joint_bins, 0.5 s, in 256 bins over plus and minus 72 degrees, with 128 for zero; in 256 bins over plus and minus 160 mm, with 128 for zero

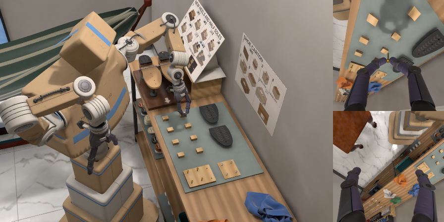R joints 160 30 -117 115 -77 58 77, 279 -238 500, 0 0 -100, 0 100 0, 126, tips 0 -74 146, 0 74 147. L joints 74 87 -99 134 -55 -30 32, 277 407 153, 32 -3 -95, 10 100 0, 5, tips 0 10 147, 0 -12 147. Torso joints 594. Base. Camera 897 -883 1619, -35 61 -72, 86 51 1

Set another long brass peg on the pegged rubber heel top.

128 128 128 128 128 128 128 255 128 128 128 128 128 128 135 181 123 134 135 150 88 0 128 128 128 128 128 128 129 128 128 128
